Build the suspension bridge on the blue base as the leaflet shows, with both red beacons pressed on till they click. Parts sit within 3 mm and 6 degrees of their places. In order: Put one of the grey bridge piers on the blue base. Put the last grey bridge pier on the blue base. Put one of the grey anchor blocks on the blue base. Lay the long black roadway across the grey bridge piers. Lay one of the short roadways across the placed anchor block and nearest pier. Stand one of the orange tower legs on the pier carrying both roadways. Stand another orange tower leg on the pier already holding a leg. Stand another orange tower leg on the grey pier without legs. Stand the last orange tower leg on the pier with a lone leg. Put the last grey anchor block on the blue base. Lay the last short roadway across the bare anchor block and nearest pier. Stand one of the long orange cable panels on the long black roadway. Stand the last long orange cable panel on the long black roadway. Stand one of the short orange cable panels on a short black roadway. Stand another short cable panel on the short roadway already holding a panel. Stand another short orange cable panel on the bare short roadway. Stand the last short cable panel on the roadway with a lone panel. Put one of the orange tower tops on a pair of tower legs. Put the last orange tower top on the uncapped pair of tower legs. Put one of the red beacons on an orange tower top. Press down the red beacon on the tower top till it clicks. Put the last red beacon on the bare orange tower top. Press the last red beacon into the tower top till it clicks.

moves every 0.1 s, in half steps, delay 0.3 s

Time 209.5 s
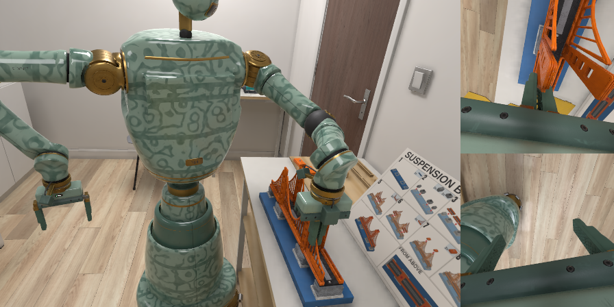C526 R383650419500600500409500459110e342536418 L555619378500600498599500516004e570572449

L496504501
L498506500
L498508500
L500508500
L500506502
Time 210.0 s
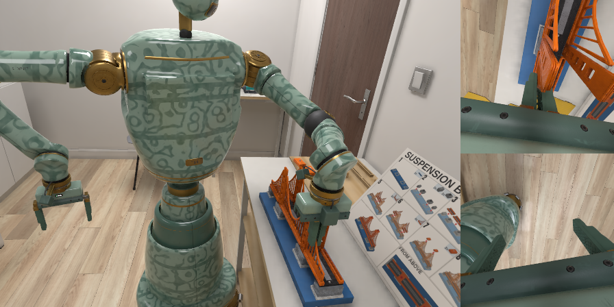C526 R383650419500600500409500459110e342536418 L555620377501600498599500516004e569572449

hold
hold
hold
L500502500500500500510
L500502500500500500506
hold
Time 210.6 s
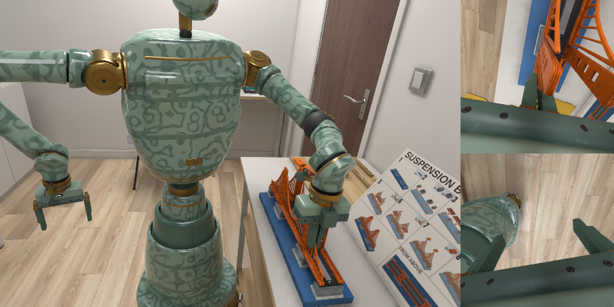C526 R383650419500600500409500459110e342536418 L555621377501600498599500516004e569573449

hold
L500486502
L500462502
L500432502
L500404502500498500500
